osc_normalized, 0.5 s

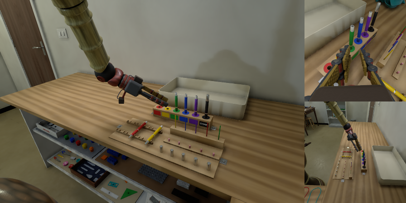R 742 -13 100, 34 -75 -57, -87 -48 12, 24. Base. Camera 100 -235 436, 83 35 -44, 36 -93 -7

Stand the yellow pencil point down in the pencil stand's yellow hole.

[-0.199, -0.017, -0.009, 0.469, 0.555, 0.361, 0.63, 0.000, 0.000, 0.000]
